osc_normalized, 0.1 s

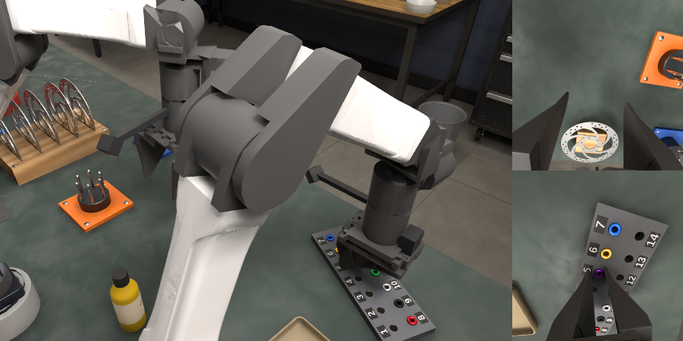R 411 -308 24, 1 0 -100, 100 3 1, 19. L 271 -32 107, -6 5 -100, 2 100 5, 75. Camera -11 -509 525, 58 55 -60, 69 -73 0

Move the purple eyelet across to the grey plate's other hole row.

[0.000, 0.000, 0.000, 0.000, 0.000, 0.000, 0.93, 0.000, 0.000, 0.000, 0.000, 0.000, 0.000, -1.00]
